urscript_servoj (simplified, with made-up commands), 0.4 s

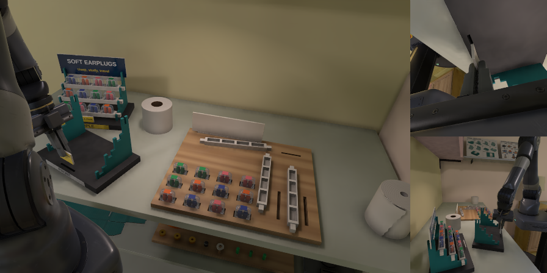R joints -54 42 99 -14 57 -25, 303 253 821, -1 -36 -93, 100 -3 1, 4. Torso joints 463. Base. Camera -40 -365 1320, 72 39 -58, 50 -86 5
servoj([-0.9352, 0.7301, 1.7239, -0.2475, 1.0001, -0.4368])
rq_move(246)
set_torso([0.463])
set_base([0.000, 0.000, 0.0000])

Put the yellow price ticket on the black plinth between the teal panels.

servoj([-0.9375, 0.7627, 1.7199, -0.2458, 0.9685, -0.4300])
rq_move(242)
set_base([0.000, 0.000, 0.0001])
